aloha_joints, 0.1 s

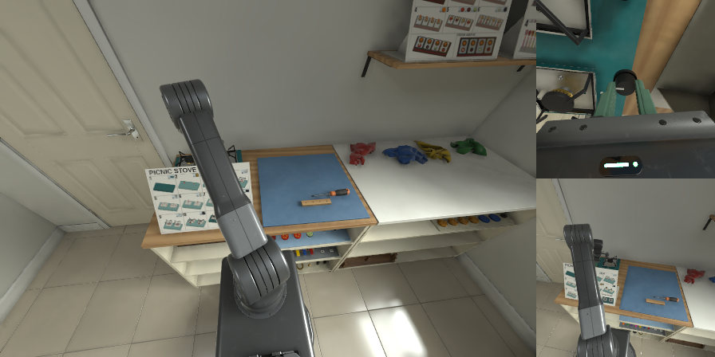R joints -25 58 59 15 63 -91, 643 256 132, -8 22 -97, -95 -31 0, 27. Torso joints 536. Base. Head -6 46. Camera -87 -7 759, 69 -8 -72, -11 -99 0
[-0.430, 1.005, 1.023, 0.268, 1.105, -1.580, 0.25, 0.536, 0.000, 0.000, 0.000, -0.108, 0.802]

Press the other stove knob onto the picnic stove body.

[-0.507, 1.039, 0.951, 0.257, 1.113, -1.477, 0.00, 0.536, 0.000, 0.000, 0.000, -0.108, 0.802]
